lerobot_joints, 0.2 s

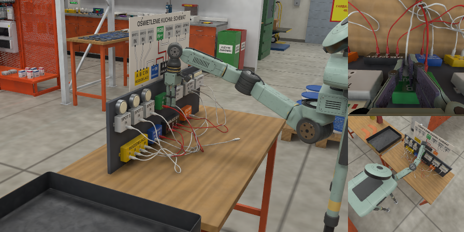R joints 26 109 -79 47 97 -109 23, 873 -7 200, 3 0 -100, -3 100 0, 11. Torso joints 576. Base. Camera 129 1572 729, 40 -86 -32, -90 -43 3
{"j1.pos": 25.6, "j2.pos": 108.7, "j3.pos": -79.3, "j4.pos": 47.1, "j5.pos": 96.6, "j6.pos": -108.9, "j7.pos": 22.8, "grip.pos": 9, "t1.pos": 576.0, "forward.pos": 0.0, "left.pos": 0.0, "turn_left.pos": 0.0}

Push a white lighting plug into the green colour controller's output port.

{"j1.pos": 25.8, "j2.pos": 108.7, "j3.pos": -79.3, "j4.pos": 47.2, "j5.pos": 96.6, "j6.pos": -109.0, "j7.pos": 22.8, "grip.pos": 18, "t1.pos": 576.0, "forward.pos": -0.1, "left.pos": 0.0, "turn_left.pos": 0.0}
